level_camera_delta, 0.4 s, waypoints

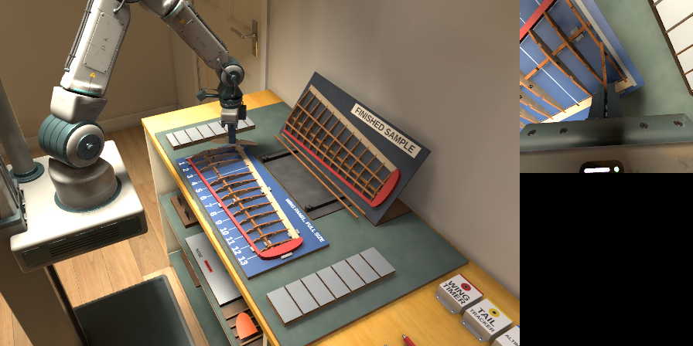R -74 718 1083, 1 100 0, 5 0 100, 2. Base. Camera 801, 1 62 79, 100 -2 0

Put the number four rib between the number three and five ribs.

R486503411500447500498 B500500500
